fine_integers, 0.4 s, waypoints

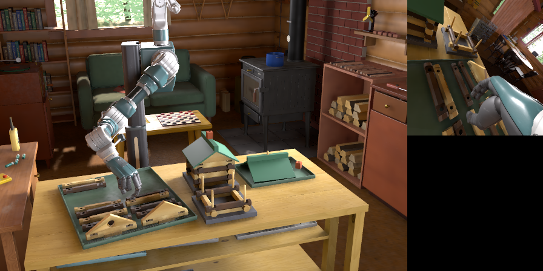R -109 -694 78, 0 -1 -100, 82 -57 1, 34, tips 15 22 124, 24 71 126, 6 71 125, -10 40 66, -22 39 59. Base. Camera 9 -2161 810, 10 94 -34, 99 -11 -2
-10918,-69392,7791,27784,14441,-14,3409,1472,2205,12395,2356,7113,12557,645,7115,12520,-967,4031,6598,-2157,3869,5908,0,0,0

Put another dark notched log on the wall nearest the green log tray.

-17144,-70064,6399,30389,7755,-58,3395,1484,2195,12397,2354,7119,12555,642,7082,12516,-968,4033,6604,-2110,3928,5894,5,7,1
